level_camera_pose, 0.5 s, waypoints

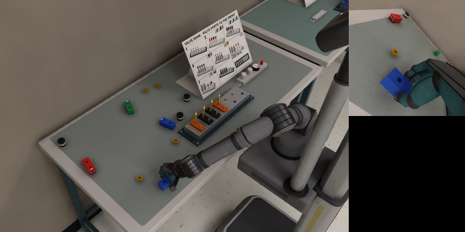R -24 1124 757, -1 100 0, -66 -1 75, 24, tips 13 22 104, 20 58 105, 4 58 105. Base. Camera 1173, 0 71 70, 100 0 0
R494781439499600500434499575024t500500500i500500500m500500500 B500500500

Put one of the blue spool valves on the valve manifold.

R518764465500600500460500592009t503532486i498484495m501485494
